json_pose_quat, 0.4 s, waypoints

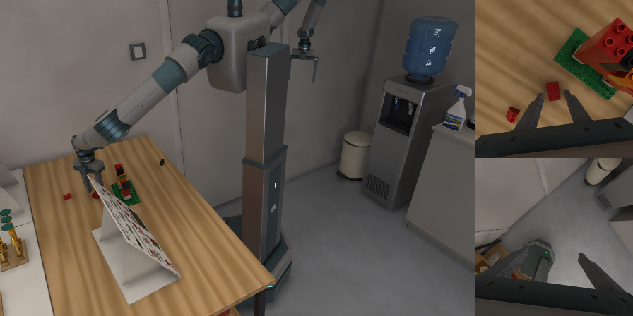R -43 -538 326, 0 0 -100, -95 -31 0, 128. L 441 575 33, 0 0 -100, -96 -28 0, 54. Base. Camera -821 1315 1030, 46 -71 -53, -84 -55 0
{"right": {"position": [-0.043, -0.538, 0.326], "rotation": [0.002, -0.809, 0.588, -0.001], "gripper": 0.128}, "left": {"position": [0.441, 0.575, 0.033], "rotation": [0.000, -0.800, 0.601, 0.002], "gripper": 0.054}, "base": [0.000, 0.000, 0.000]}

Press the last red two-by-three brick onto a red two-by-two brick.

{"right": {"rotation": [0.000, -0.810, 0.587, 0.003]}, "left": {"position": [0.441, 0.575, 0.018], "rotation": [0.001, -0.800, 0.601, 0.002]}}
